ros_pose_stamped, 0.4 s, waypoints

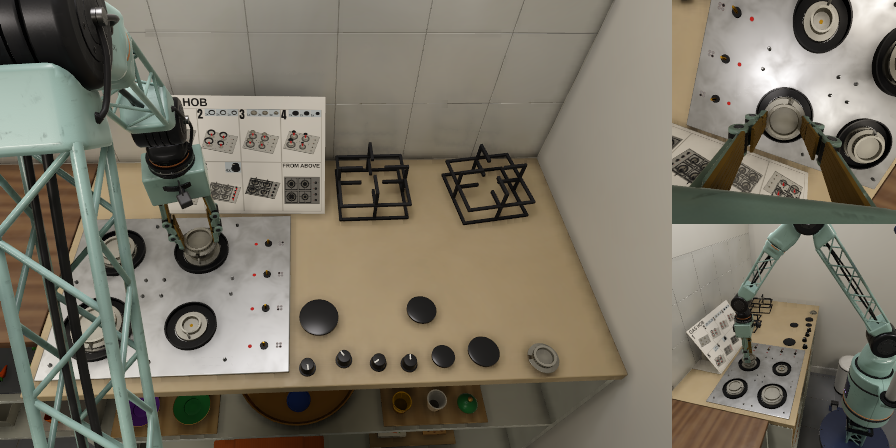R 726 75 70, 0 -1 -100, -24 97 -1, 65. Camera 30 -202 1005, 61 -4 -79, -3 -100 3
pose: {position: {x: 0.7265, y: 0.0750, z: 0.0701}, orientation: {x: 0.121, y: -0.993, z: 0.007, w: 0.002}}
gripper: {position: 0.0652}

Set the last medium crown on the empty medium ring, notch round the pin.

pose: {position: {x: 0.7273, y: 0.0754, z: 0.0665}, orientation: {x: 0.121, y: -0.993, z: 0.000, w: -0.001}}
gripper: {position: 0.0606}
